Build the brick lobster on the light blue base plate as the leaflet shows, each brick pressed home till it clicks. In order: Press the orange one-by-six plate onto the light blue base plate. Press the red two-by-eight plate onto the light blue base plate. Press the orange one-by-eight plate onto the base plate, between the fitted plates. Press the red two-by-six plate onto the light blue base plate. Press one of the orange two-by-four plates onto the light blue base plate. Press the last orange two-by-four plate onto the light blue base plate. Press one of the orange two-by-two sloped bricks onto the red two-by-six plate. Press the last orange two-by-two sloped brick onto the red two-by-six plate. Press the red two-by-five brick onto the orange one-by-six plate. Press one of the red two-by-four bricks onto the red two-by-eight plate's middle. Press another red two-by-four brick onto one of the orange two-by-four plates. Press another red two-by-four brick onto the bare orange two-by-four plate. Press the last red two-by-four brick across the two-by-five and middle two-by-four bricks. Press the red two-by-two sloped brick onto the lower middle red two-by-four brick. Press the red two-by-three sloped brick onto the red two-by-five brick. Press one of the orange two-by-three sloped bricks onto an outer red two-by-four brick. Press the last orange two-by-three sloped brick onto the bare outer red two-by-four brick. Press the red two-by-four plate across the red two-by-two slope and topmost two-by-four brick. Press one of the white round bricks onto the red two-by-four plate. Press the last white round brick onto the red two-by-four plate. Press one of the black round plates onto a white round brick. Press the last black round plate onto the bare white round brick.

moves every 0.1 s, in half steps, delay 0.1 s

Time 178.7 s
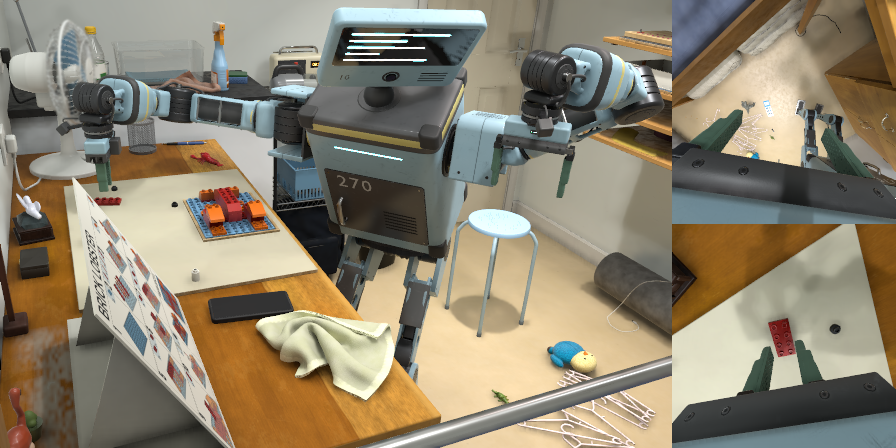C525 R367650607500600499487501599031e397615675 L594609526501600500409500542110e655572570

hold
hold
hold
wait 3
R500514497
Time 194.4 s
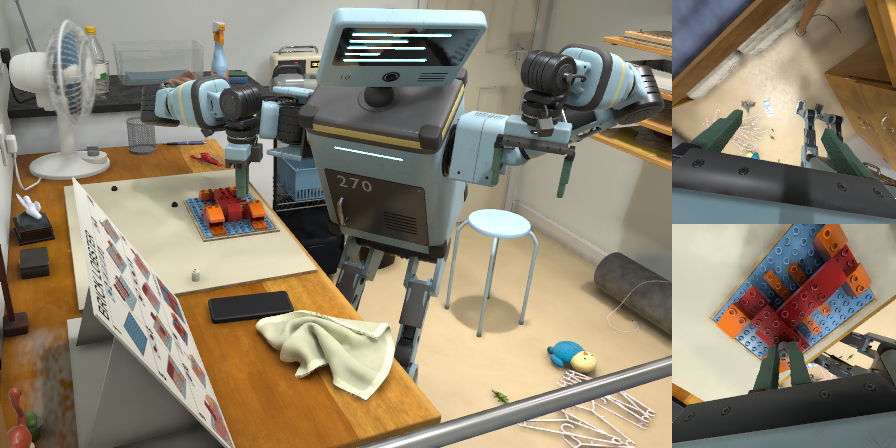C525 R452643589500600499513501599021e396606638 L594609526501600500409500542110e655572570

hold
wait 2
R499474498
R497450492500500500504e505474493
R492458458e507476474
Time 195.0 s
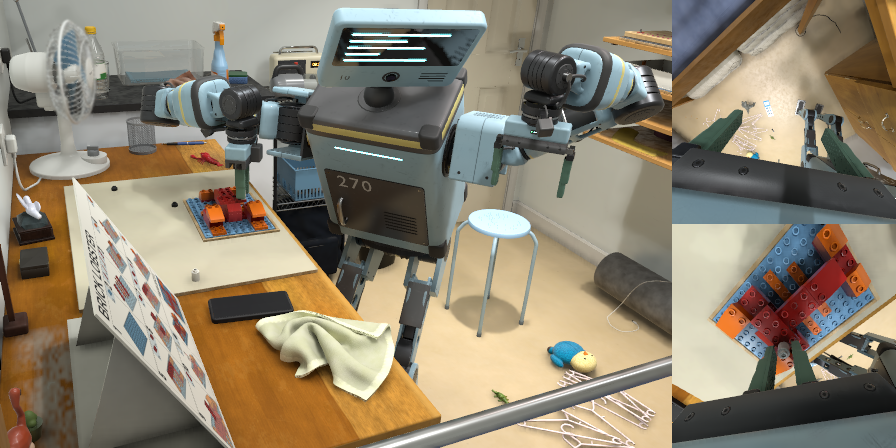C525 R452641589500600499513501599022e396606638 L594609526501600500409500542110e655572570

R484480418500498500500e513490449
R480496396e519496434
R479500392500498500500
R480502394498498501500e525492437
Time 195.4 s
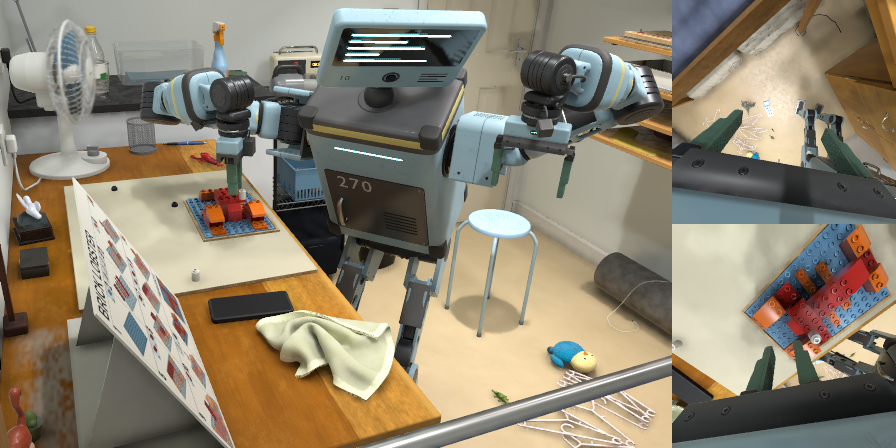C525 R449635574500600499512500599026e399603628 L594610526501600501409500542110e655572570

R480508394498496501500e528482442
R479510392e533486438
R479512392498498501500e538496432
R480518394
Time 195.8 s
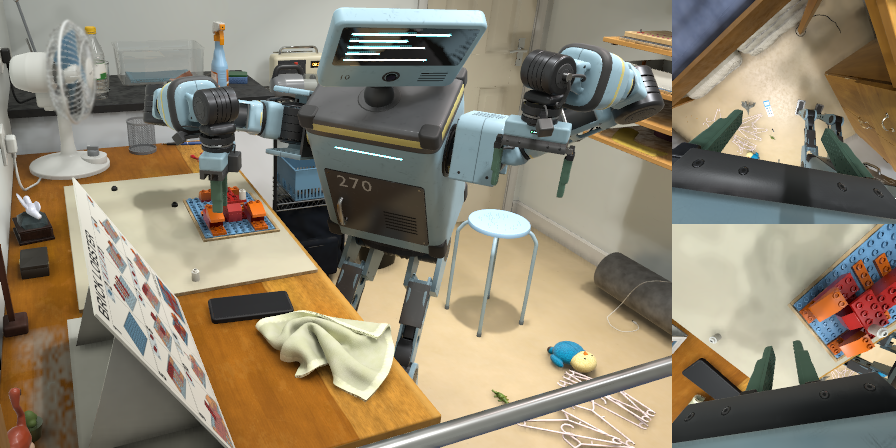C525 R444636551500600499510501600026e405600614 L594609526501600500409500542110e655572570

R481522395498498501500
R481530401
R484536411498498501500
R487538434
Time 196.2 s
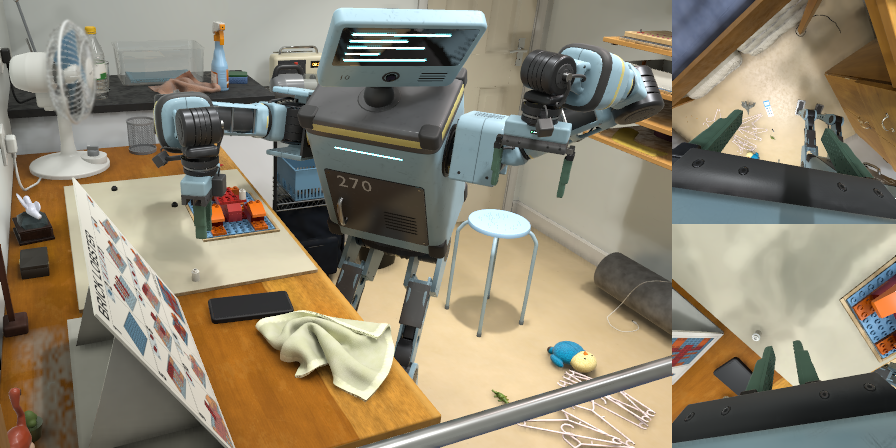C525 R440641529500600500509500600026e414602599 L594609526501600500409500542110e655572570

R492538461498498501500
R495534481
R498526494
R500514500
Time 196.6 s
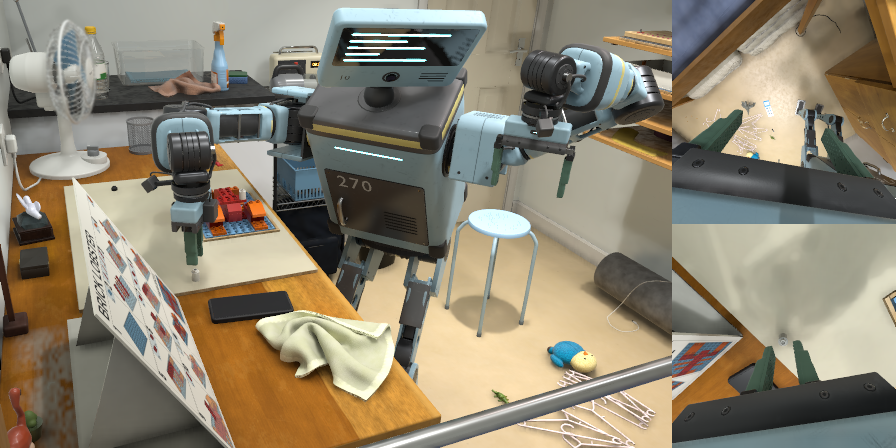C525 R438648519500600500507500600026e420606593 L594609526501600500409500542110e655572570

R500504500
hold
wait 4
R500508500
R500516500
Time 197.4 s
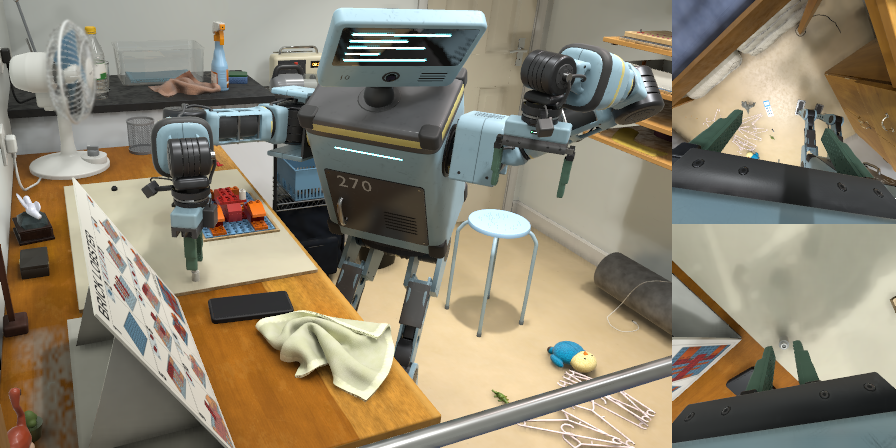C525 R438650518500600499507501600026e420606593 L594609526501600500409500542110e655572570

R500526500
R500530500
R501524502
R500510500
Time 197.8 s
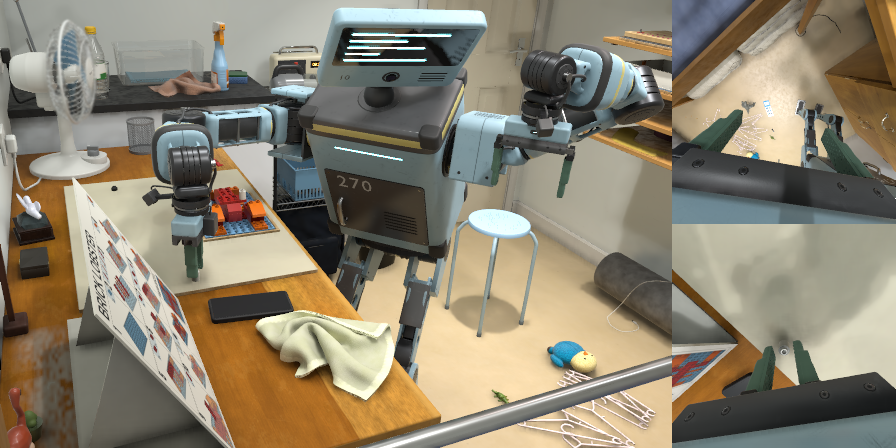C525 R438655518500600499507501600026e419609593 L594609526501600500409500542110e655572570

R500502500
hold
R502500499500500500474
hold
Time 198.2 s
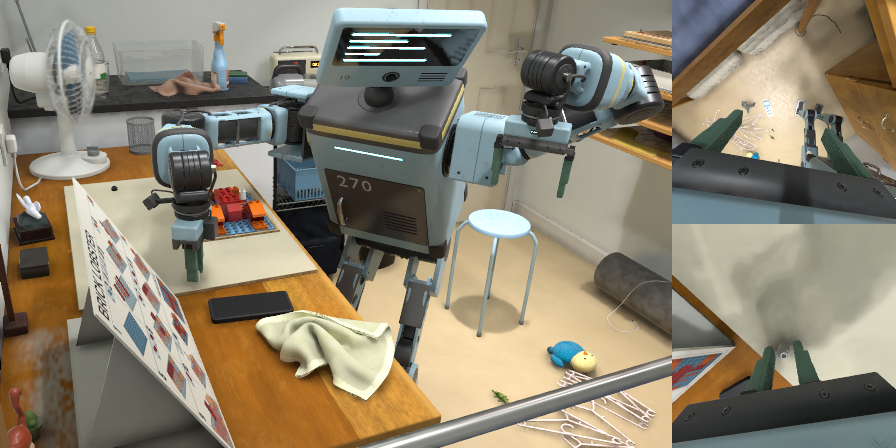C525 R438656518500600499507501600026e419610593 L594609526501600500409500542110e655572570

R500500500
hold
hold
hold
R501478504
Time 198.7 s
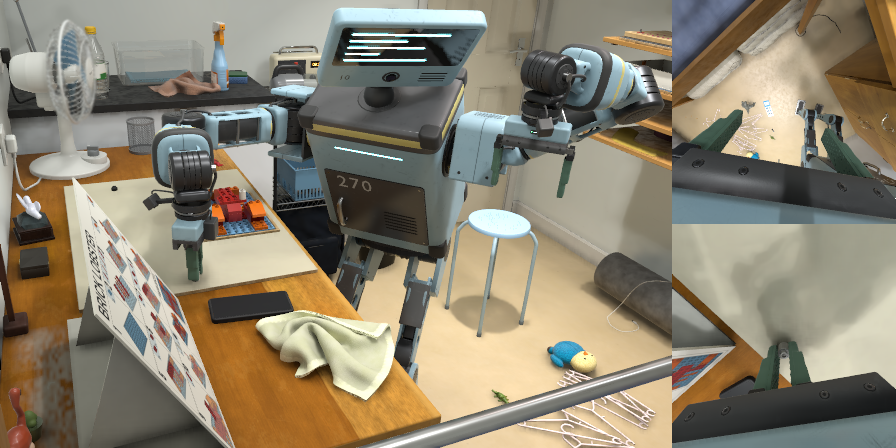C525 R438657518500600499507501600014e419610593 L594609526501600500409500542110e655572570

R501454514
R502442539
R502446564500502500500
R501454583e454474561 Le499500498
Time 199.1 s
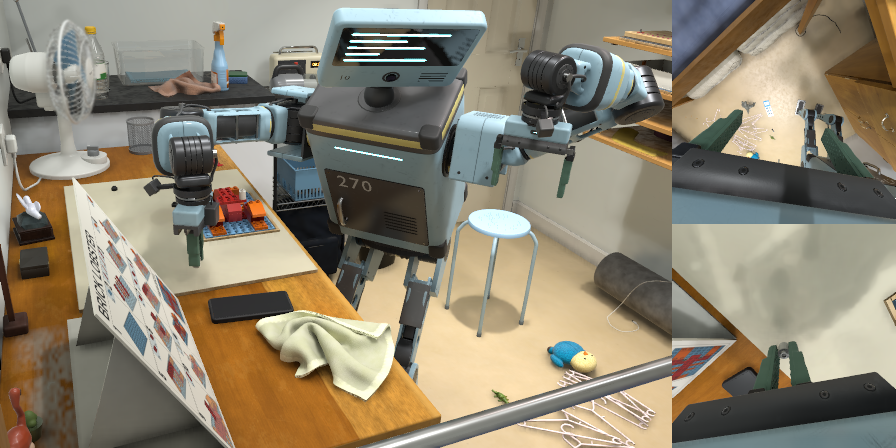C525 R439649522499600499507501600014e417606596 L594609526501600501409500542110e655572570

R502464593502502499500
R503474597502502499500
R504480599502502499500
R503484602502504499500
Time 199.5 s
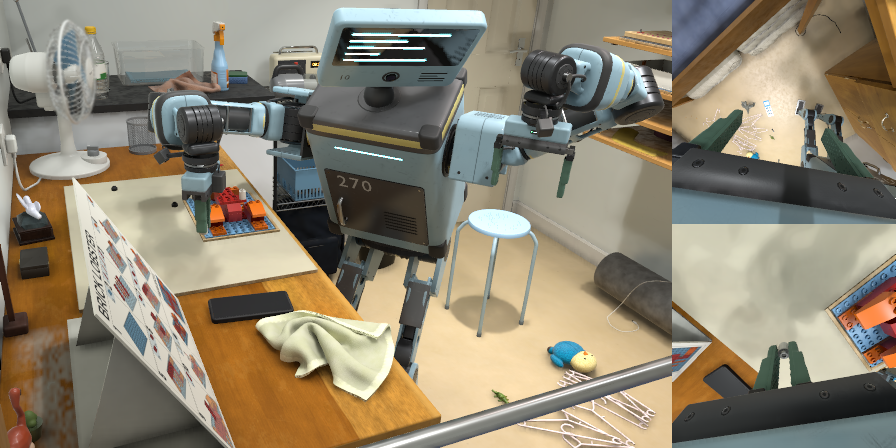C525 R439641542499600498509502600014e407602610 L594609526500600501409500542110e655572570

R503486602
R503488602e471496576
R504490599502502499500
R503494594
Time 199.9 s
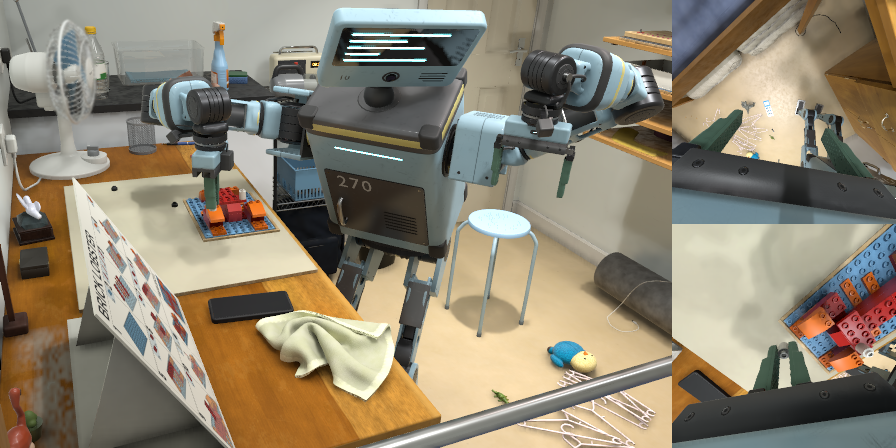C525 R440638563500600498511502599014e399602626 L594609526500600501409500542110e655572570

R504496586502502499500
R503500566
R502504544
R502512522
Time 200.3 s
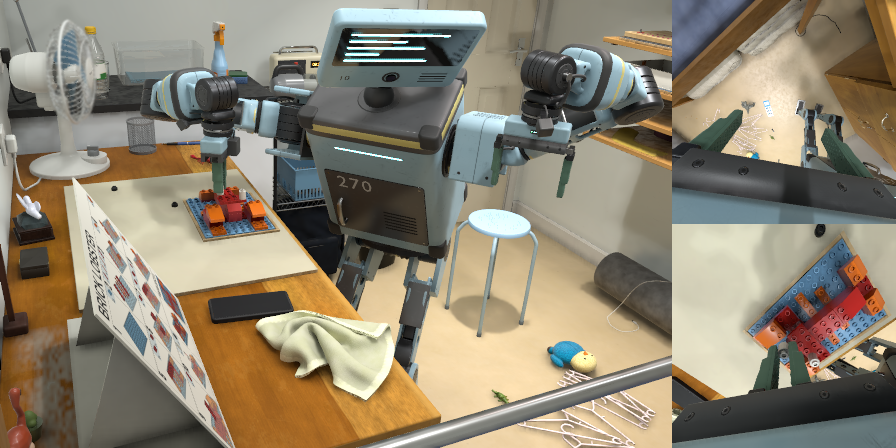C525 R441637581500600498512502599014e396603641 L594609526500600500409500542110e655572570

R499516506501502502500
R500512500
R500504500500500500500
hold
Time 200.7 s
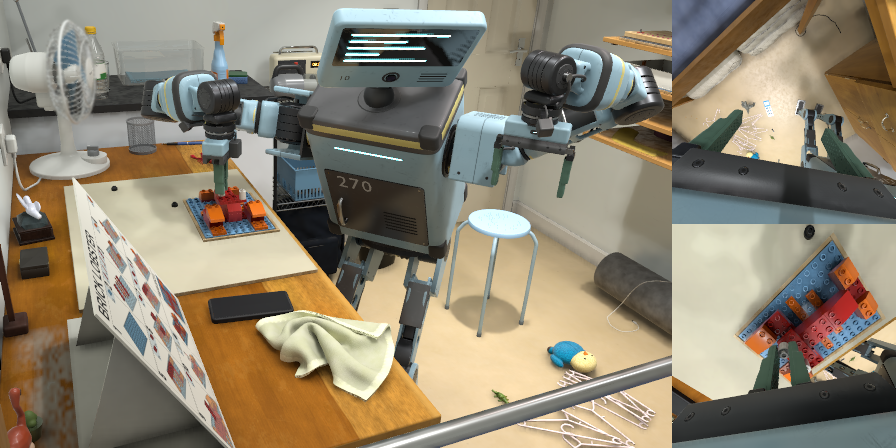C525 R441639584499600499513501599014e395605643 L594609526501600500409500542110e655572570

R500500500
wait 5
R502506499
R502510499
R500510500
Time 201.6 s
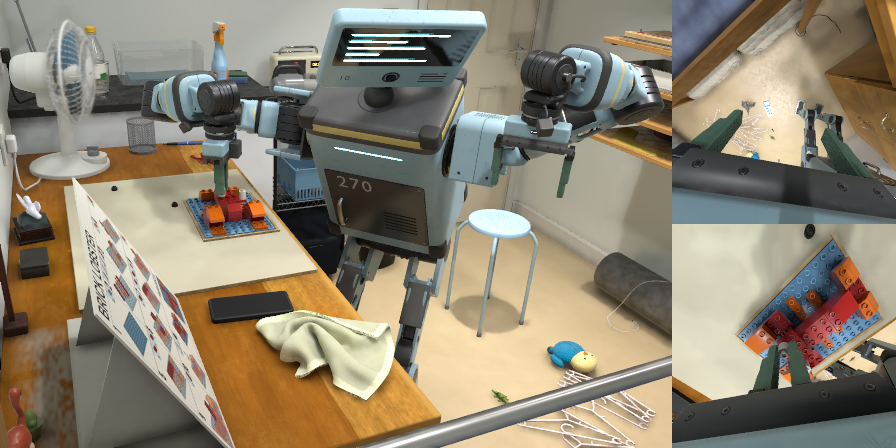C525 R441640584500600499513501599014e395605643 L594609526501600500409500542110e655572570

R500508500
R500506500
R500508500
R500510500
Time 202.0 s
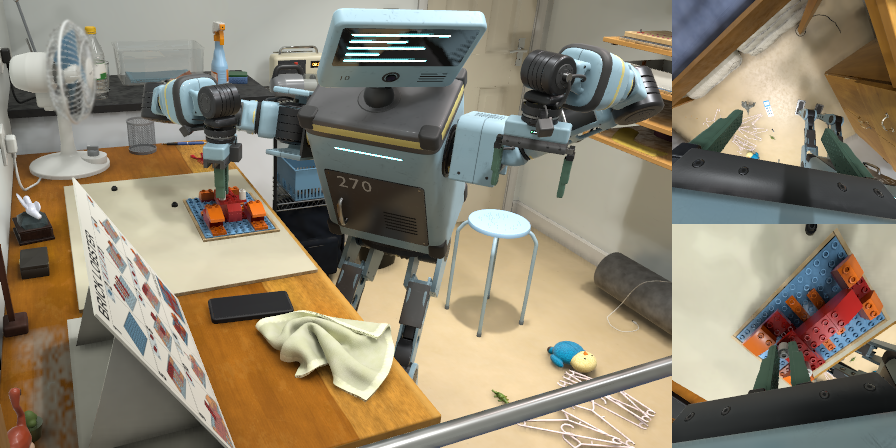C525 R441642584500600499513501599014e395606643 L594609526501600500409500542110e655572570

R500516500
hold
R500514500
R500506500
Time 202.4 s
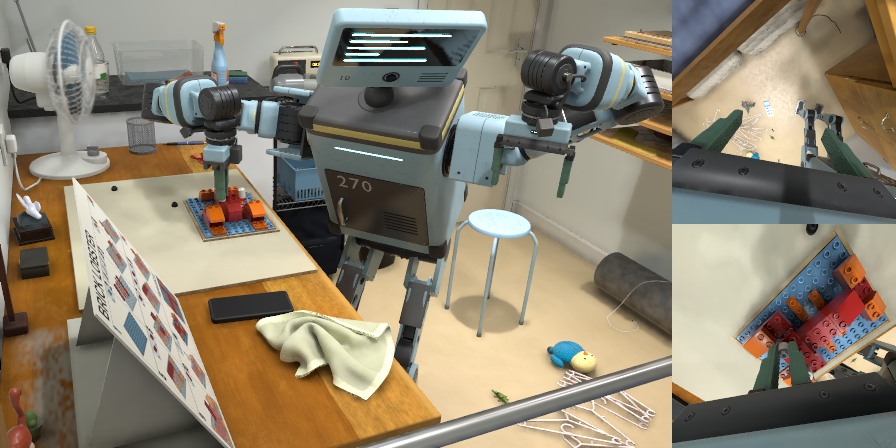C525 R441643584499600499513501599014e395606643 L594609526501600500409500542110e655572570

R500504500
R500502500
Re500496503
hold
hold
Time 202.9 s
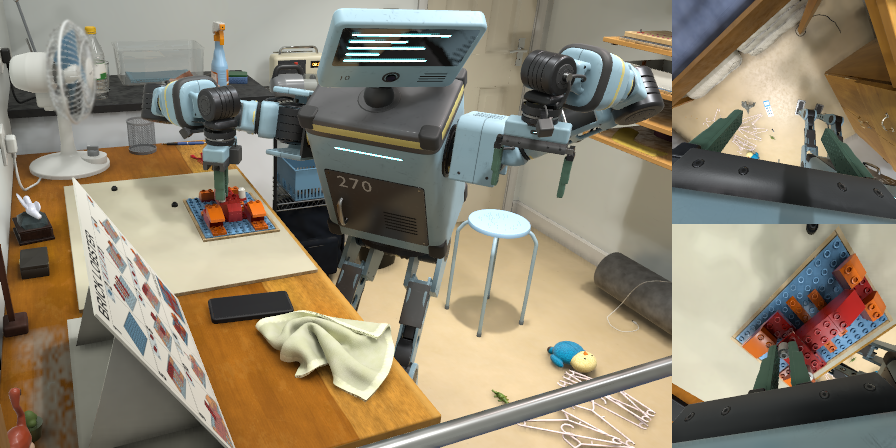C525 R441643584500600499513501599014e395606643 L594609526501600500409500542110e655572570

R500502500500500500510
R500502500500500500508
hold
hold
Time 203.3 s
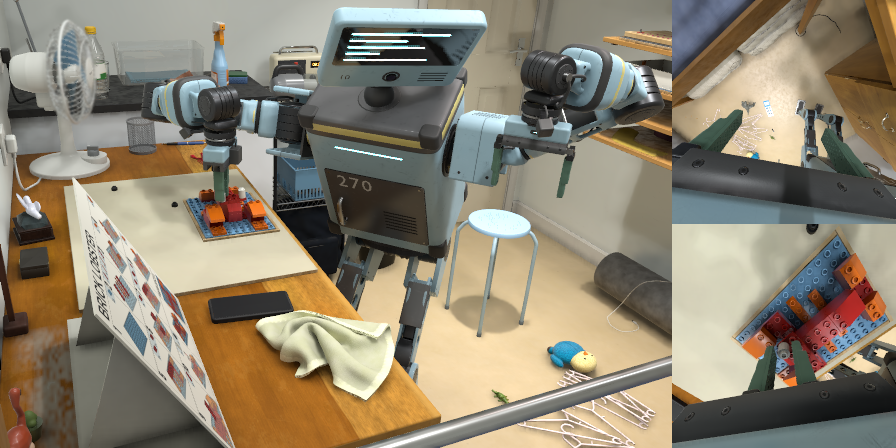C525 R441643584500600499513501599022e395606643 L594609526501600500409500542110e655572570

hold
R500500500
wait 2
R500474500
R503452500500506500516
R507454502500528500500
R510468503500552500500e505476496
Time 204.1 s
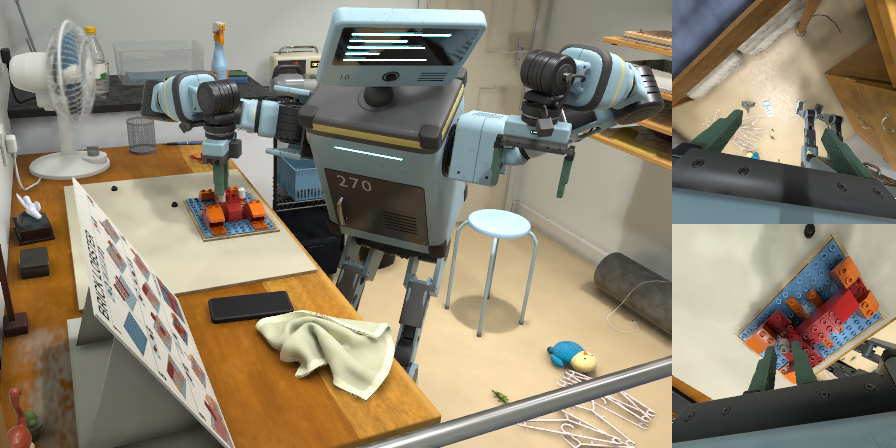C525 R441638584500600499514501599025e395604643 L594609526501600500409500542110e655572570

R509480505500564500500e504480499
R512490506500566500500e503486500
R512496506500566500500e503488500
R512496506500568500500
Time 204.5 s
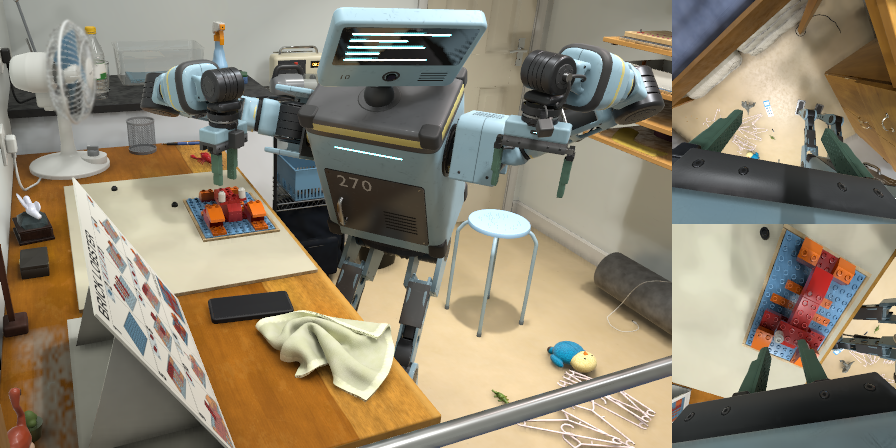C525 R443633585500600499555501584038e396600642 L594610526501600501409500542110e655572570

R512500506500568500500
R511506504500562500500
R508512504500542500500
R504516502500522500500
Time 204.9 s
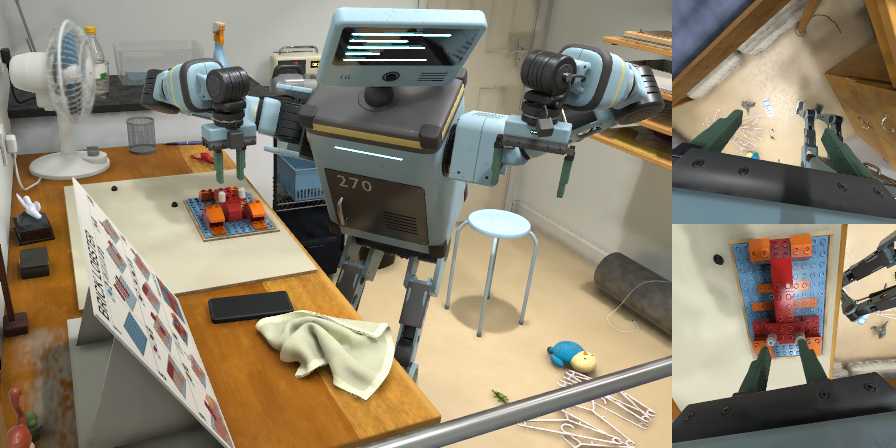C525 R446633586500600499588501548038e396598642 L594609526501600500409500542110e655572570

R501512502
R500504500500502500500
hold
hold
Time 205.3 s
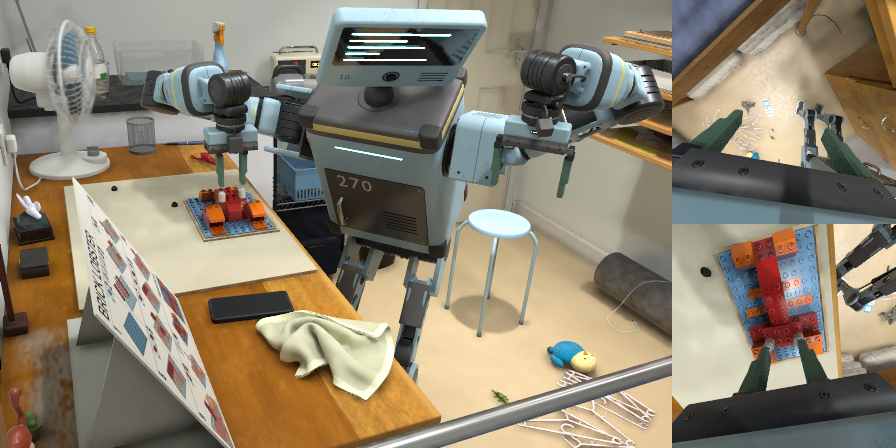C525 R446635587500600499592501538038e396599642 L594609526501600500409500542110e655572570

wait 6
R500506500
R500514500
R500514500
R500510500
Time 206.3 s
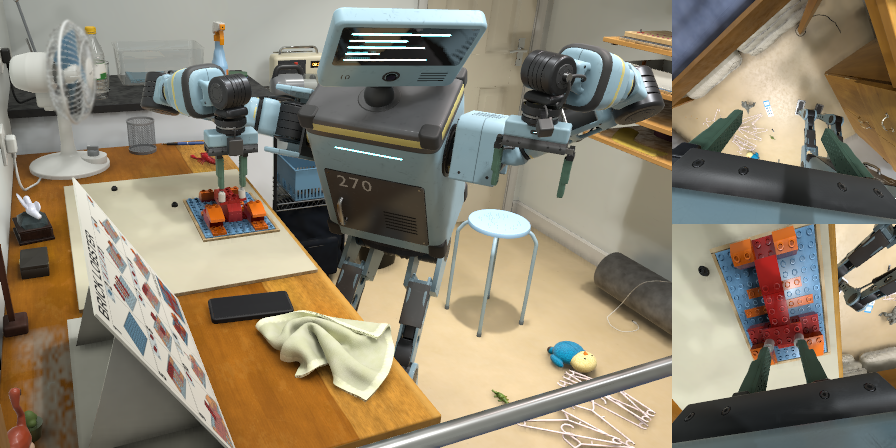C525 R447637587500600499592501539038e396599642 L594609526501600500409500542110e655572570

R500508500
R500508500
R500514500
R498520501500500500500
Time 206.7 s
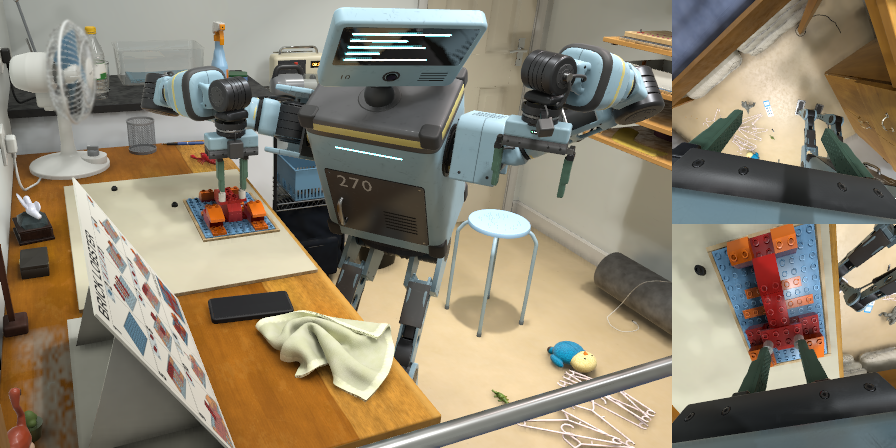C525 R447639587500600499592500539039e396600642 L594609526500600500409500542110e655572570

R498524501
R498532501
hold
R497530500
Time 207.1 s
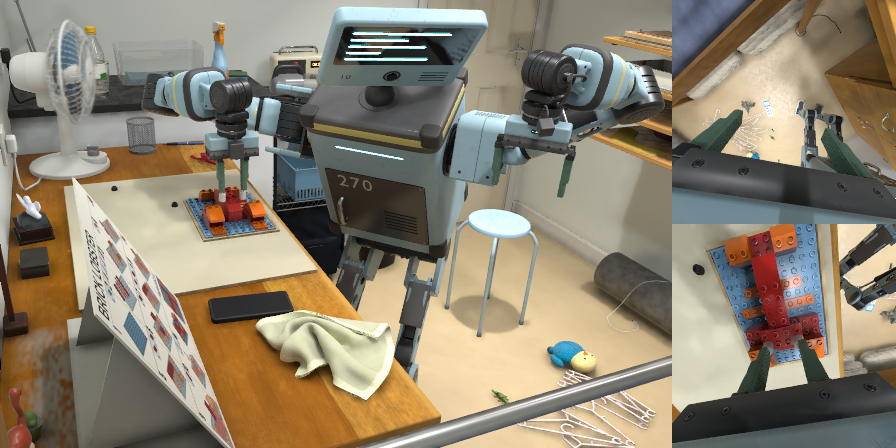C525 R447639587499600498592501538040e396601643 L594609526500600500409500542110e655572570

R497518500e500498503
R497504500
R497502500
hold
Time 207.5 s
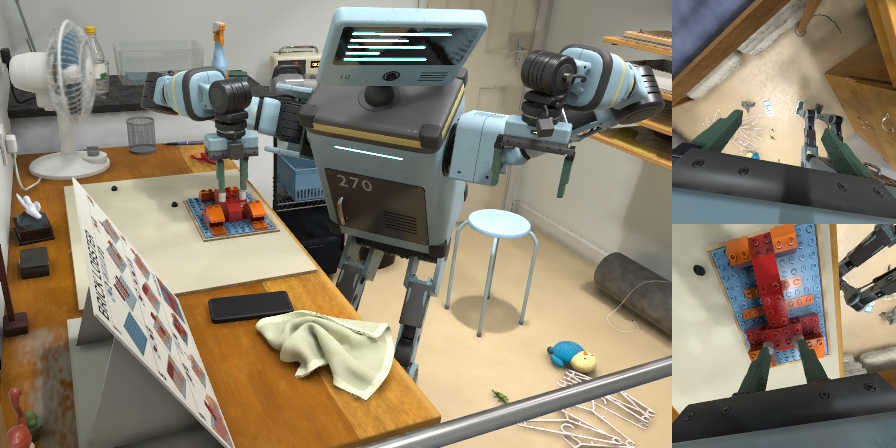C525 R447639587500600499592500539038e396600643 L594610526501600500409500542110e655571570

R500502500
hold
hold
R500498500
R500494500500500500506
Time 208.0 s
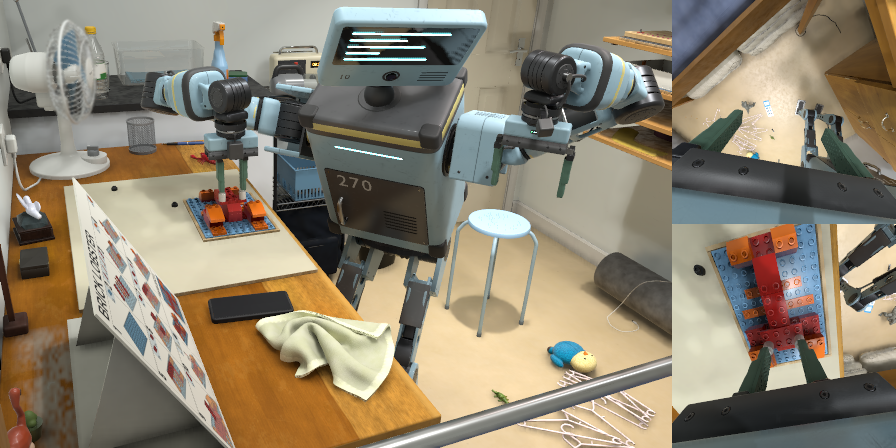C525 R447639587500600499592500539038e396600643 L594609526501600500409500542110e655571570

hold
hold
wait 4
R500502500
R500506500
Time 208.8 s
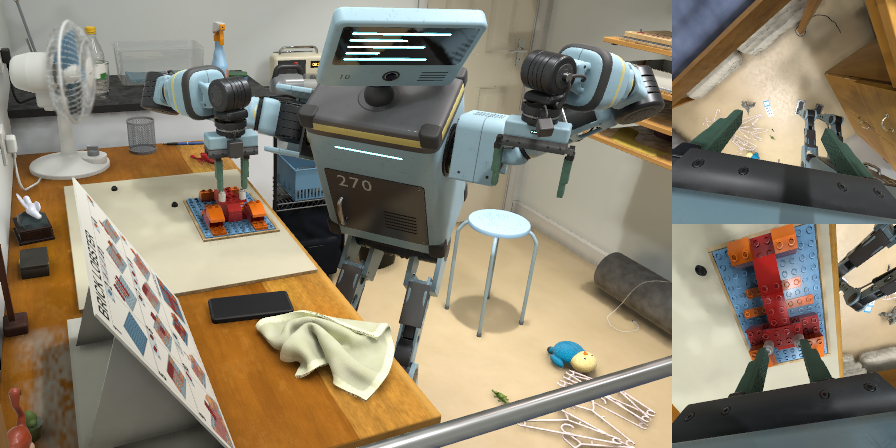C525 R447638587500600499592501539044e396599643 L594609526501600500409500542110e655571570

R500514500
R500520500
R498530501
R498538501
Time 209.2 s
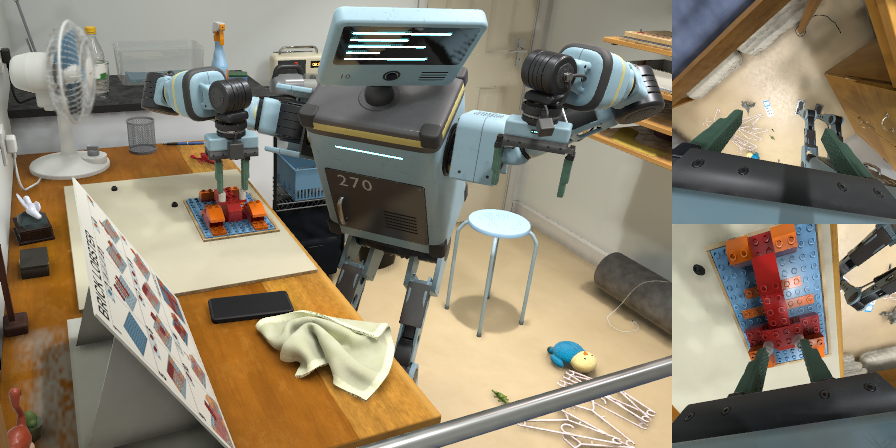C525 R447639587500600498592501538046e396600643 L594609526500600500409500542110e655571570

R498540501
R498538501
R498522501
R498504501
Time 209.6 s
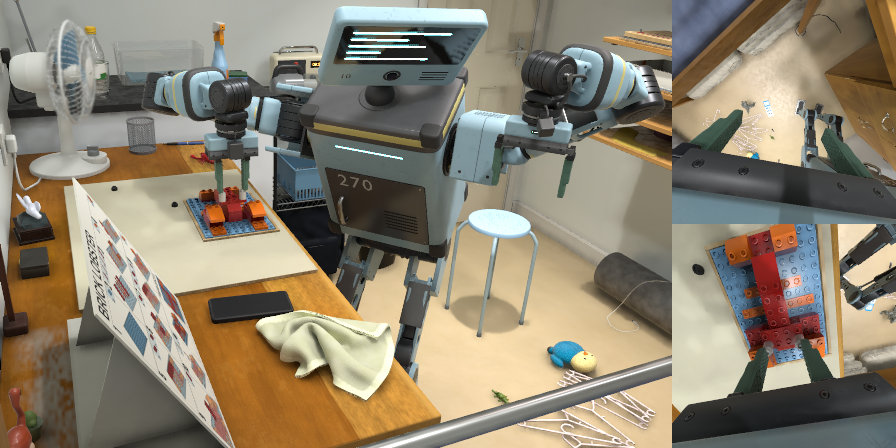C525 R447639587500600498592501538046e396600643 L594610526500600500409500542110e655571570

R498502501
R500502500
hold
hold
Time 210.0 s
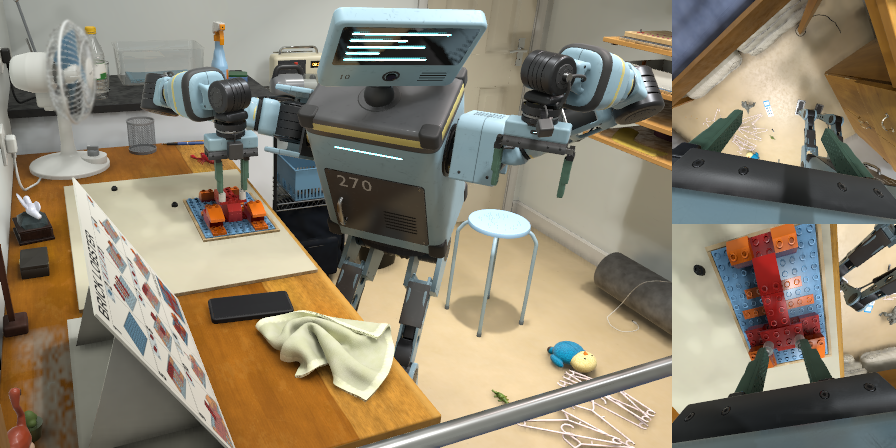C525 R447639587500600499592500539045e396600643 L594609526501600500409500542110e655571570

R485488507500488500482
R470474516500474500500
R445478528500458500500
R429490536500444500500
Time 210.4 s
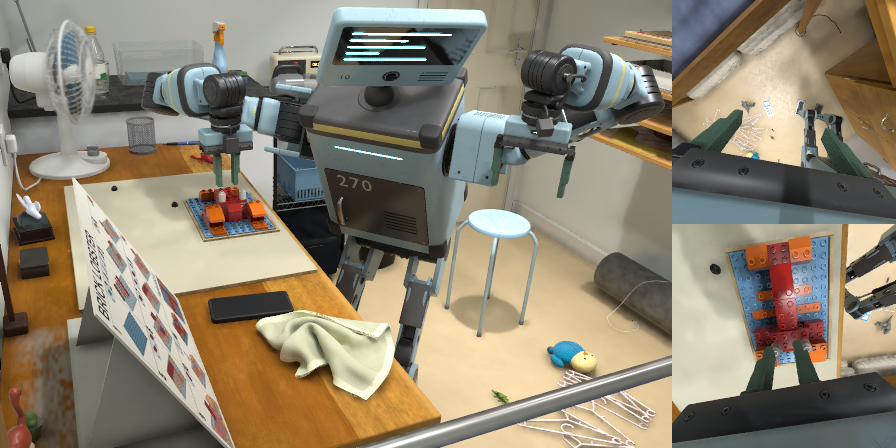C525 R442636589500600499586501550027e395601646 L594609526501600500409500542110e655571570

R420502540500436500500
R418508541500432500500
R418514541500432500500
R420522540500434500500
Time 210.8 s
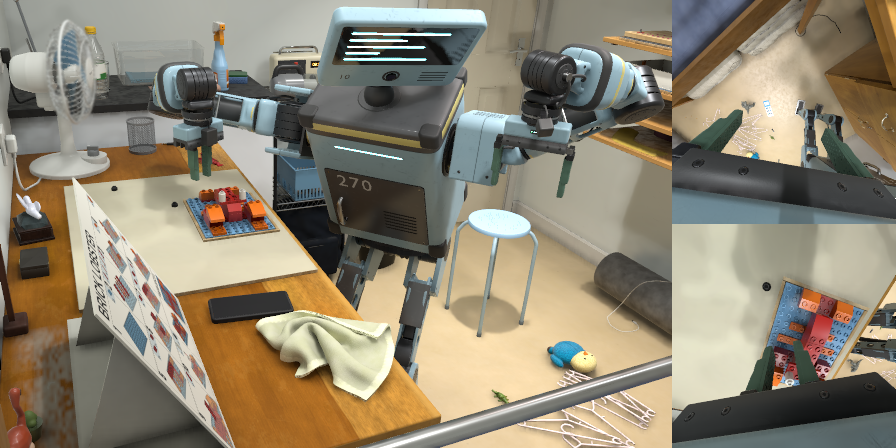C525 R425636598500600498554501584027e395607662 L594609526500600500409500542110e655571570

R426534538501438502500
R435544533501446502500
R455546523500462500500
R476542514500478500500
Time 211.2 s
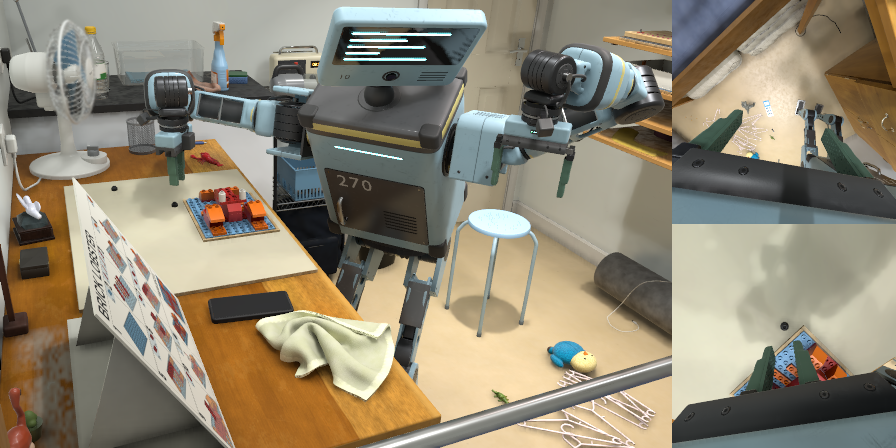C525 R410644605500600499514501599027e397613676 L594609526500600500409500542110e655571570

R491534505
R498524501
R500512500
R500504500
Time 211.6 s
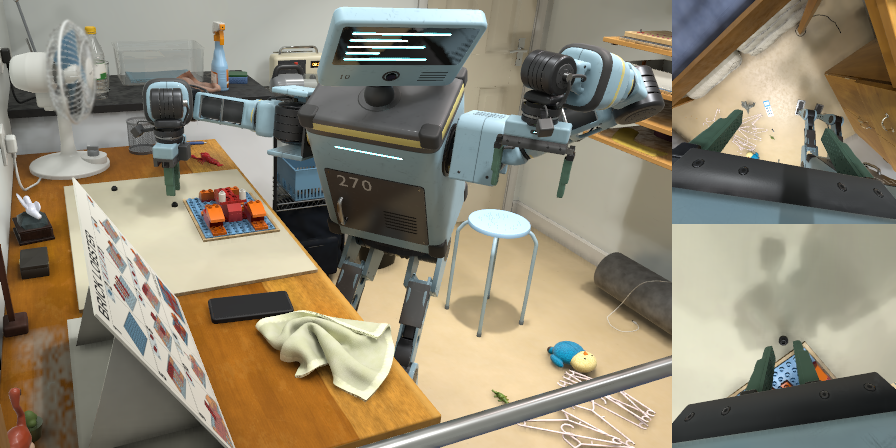C525 R408651607500600499508501600027e399615681 L594609526501600500409500542110e655571570

hold
hold
R502500499500498500500
hold
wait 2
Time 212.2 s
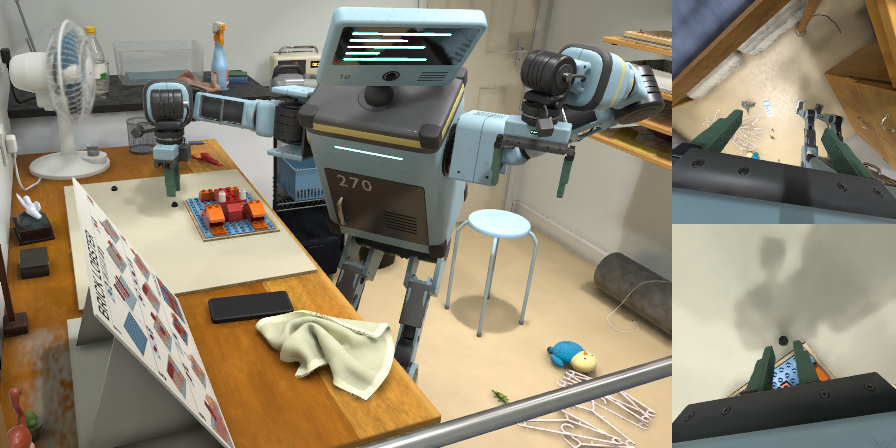C525 R408651606500600499507501600027e399615681 L594609526501600500409500542110e655571570

R502520499
R502538499
R500536500
R500524500
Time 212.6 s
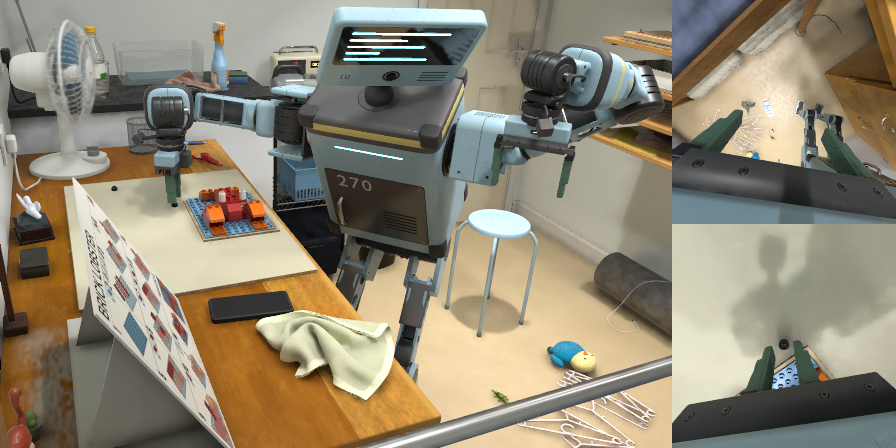C525 R408656606500600499507501600027e399615681 L594609526501600500409500542110e655571570

R500514500
R500506500
R500502500
R500502500500500500473
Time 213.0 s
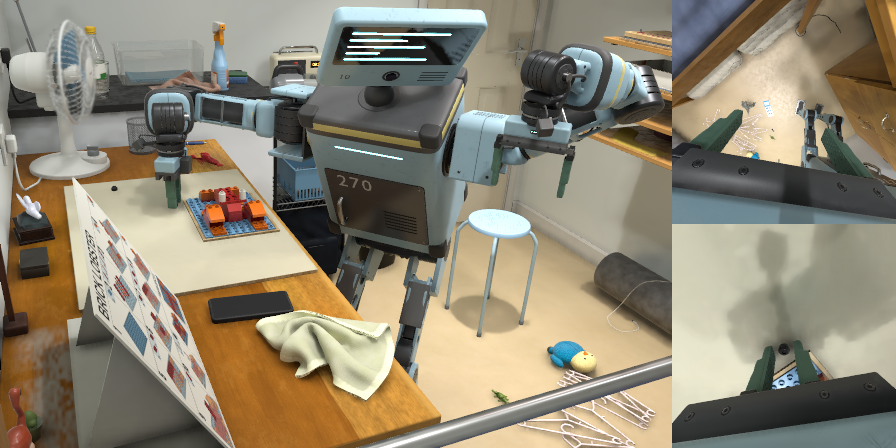C525 R408658606500600499507501600027e399616682 L594609526501600500409500542110e655571570

hold
hold
hold
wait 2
R500474500
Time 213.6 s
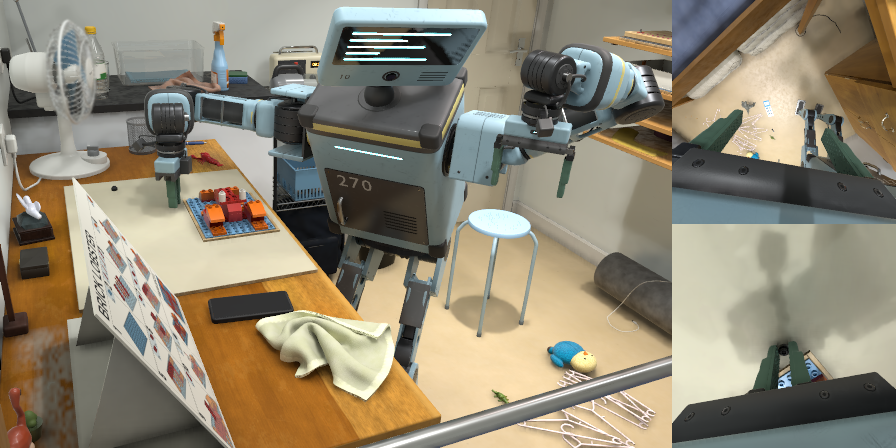C525 R408659606500600499507501600015e399616682 L594609526501600500409500542110e655571570

R503448498
R517430486
R536426474500502500500
R556434461
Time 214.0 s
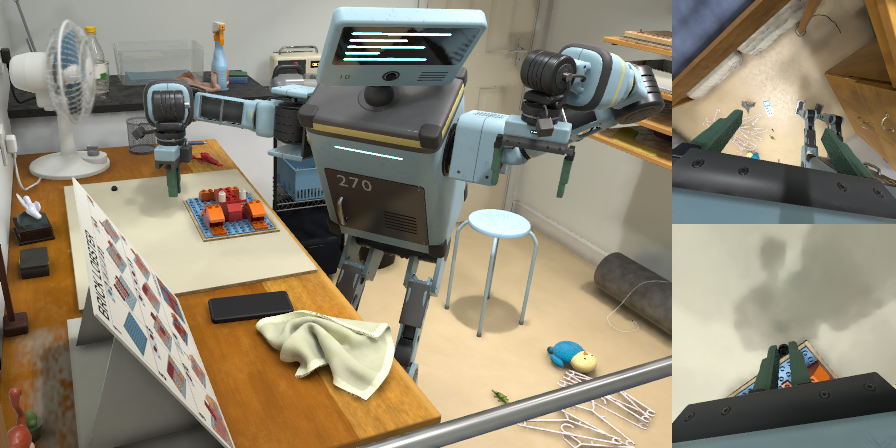C525 R409649605500600499507501600015e398615679 L594609526501600500409500542110e655571570

R571448454500504500500
R579462448
R580472447500504500500e496468407
R579480448
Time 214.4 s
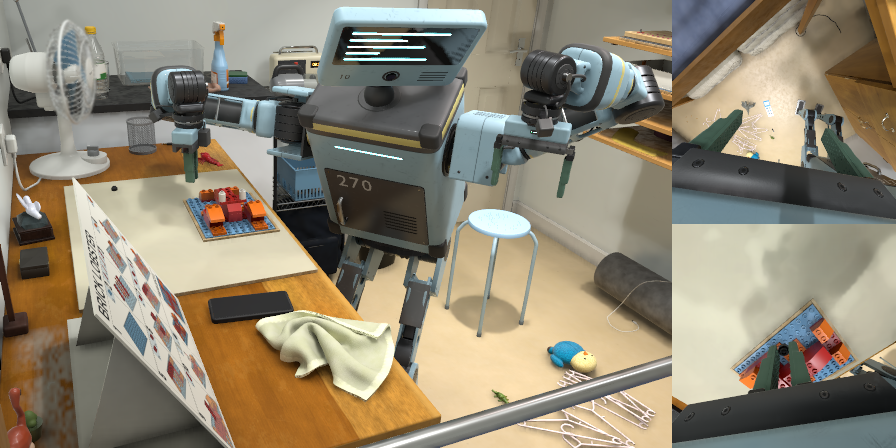C525 R424637596499600499510501600015e394610662 L594609526501600500409500542110e655571570

R573486453500504500500
R556492464
R537498476
R519508488
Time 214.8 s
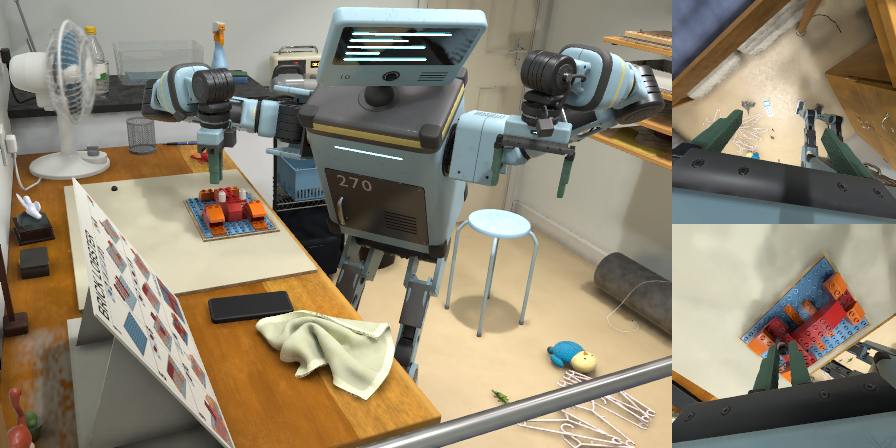C525 R439634586499600499512501599015e395604644 L594609526501600500409500542110e655571570

R505516496
R500512500
R498504501
hold
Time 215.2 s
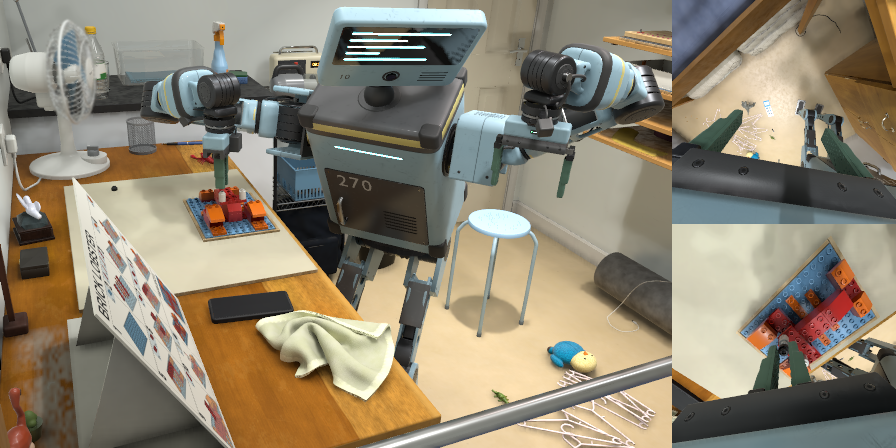C525 R441636584500600499512501599015e395605641 L594609526501600500409500542110e655571570

hold
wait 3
R502506499
R502512499
R500512500
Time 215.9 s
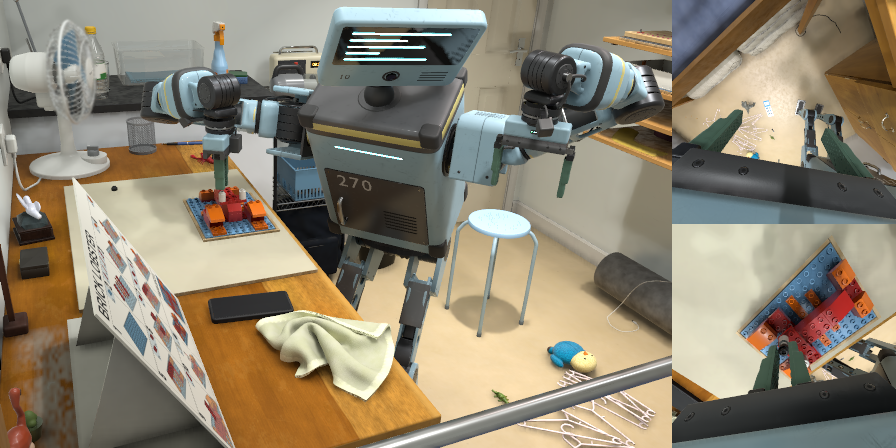C525 R441637584499600499512501599015e395605641 L594609526501600500409500542110e655571570

R500508500
R500506500
R500508500
R500510500
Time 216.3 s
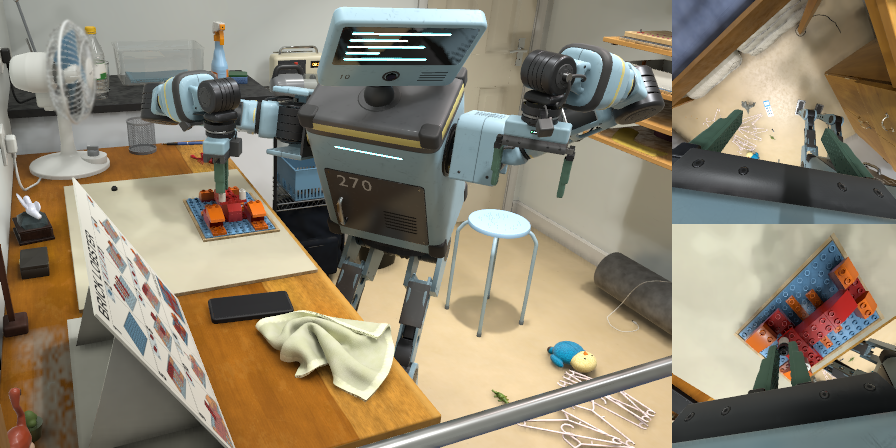C525 R441639584500600499512501599015e395606642 L594609526501600500409500542110e655571570

R500512500
R500510500
hold
R500506500
R500504500
R500502500
hold
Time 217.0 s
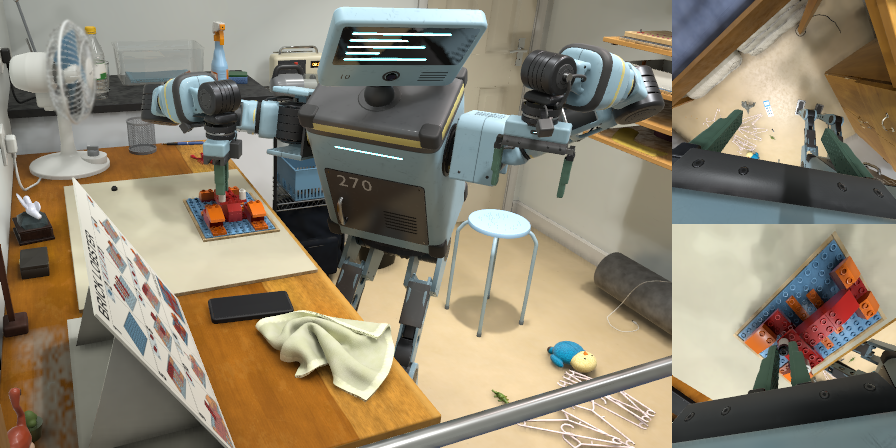C525 R441640584499600499512501599015e395607642 L594609526501600500409500542110e655571570

hold
R500502500500500500510
R500502500500500500507
hold
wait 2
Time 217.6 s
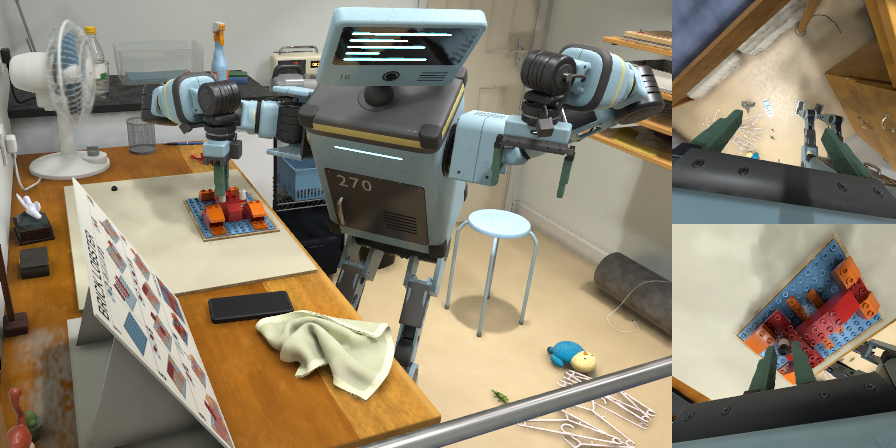C525 R441640584499600499512501599022e395607642 L594609526501600500409500542110e655571570

hold
R491482505
R477466513499500498505
R447472529e496496559
R419488546500498500500
